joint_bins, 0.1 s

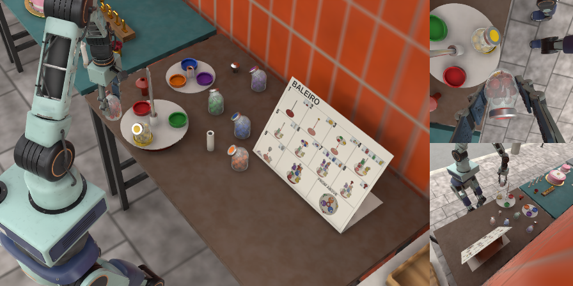R joints -7 29 21 117 -16 37 118, 414 178 200, -1 1 -100, -98 -18 1, 54. Torso joints 407. Base. Camera -439 -834 1463, 54 38 -75, 57 -82 0

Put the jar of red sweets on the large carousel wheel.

128 128 128 128 128 128 128 82 128 131 134 125
